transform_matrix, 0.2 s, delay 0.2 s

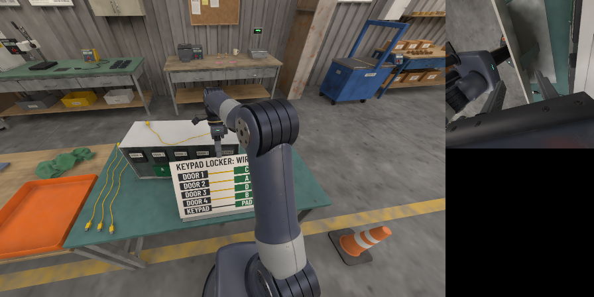R 465 173 301, -42 -7 -90, 89 13 -43, 56. Base. Head 0 45. Camera 23 154 760, 71 0 -70, 0 -100 0
matrix: -0.147 0.893 -0.425 0.465 0.989 0.130 -0.068 0.173 -0.006 -0.430 -0.903 0.301; gripper: 0.056
base: 0.000 0.000 0.000
head: -0.001 0.781

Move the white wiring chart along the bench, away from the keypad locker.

matrix: -0.151 0.893 -0.425 0.458 0.989 0.133 -0.070 0.172 -0.006 -0.430 -0.903 0.286; gripper: 0.049
head: 0.001 0.780
